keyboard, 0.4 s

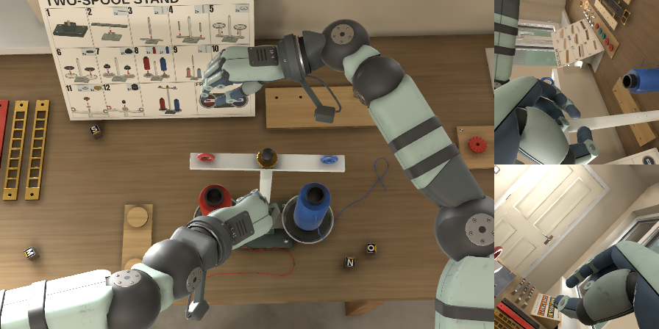R -57 745 381, -62 77 -15, -78 -63 -1, 6, tips 13 26 104, 13 52 105, 5 37 63, -8 34 56. L -9 798 223, -7 84 54, -96 10 -28, 5, tips 15 -27 90, 15 -53 91, 6 -36 62, -8 -34 55. Base. Camera 1935, -1 94 35, 100 1 0

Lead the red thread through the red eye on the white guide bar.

L> d40 f6 w9 k3 q15 l5
